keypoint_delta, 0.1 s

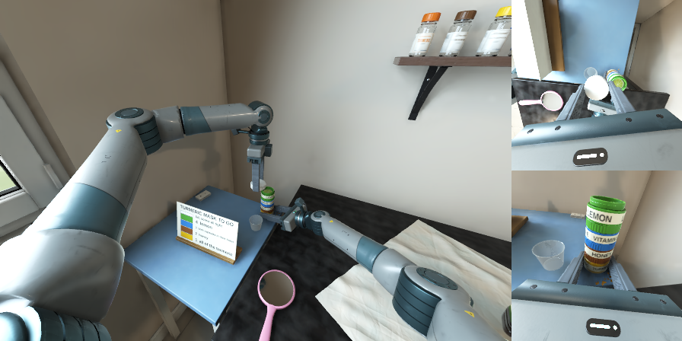R 52 599 654, -71 34 62, 66 0 76, 57. L 9 409 599, -1 100 -1, 24 1 97, 57. Base. Camera 617, 0 51 86, 100 0 0

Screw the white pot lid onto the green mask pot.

R500500500507501508493501492 L520508544480498495523500510 B500500500
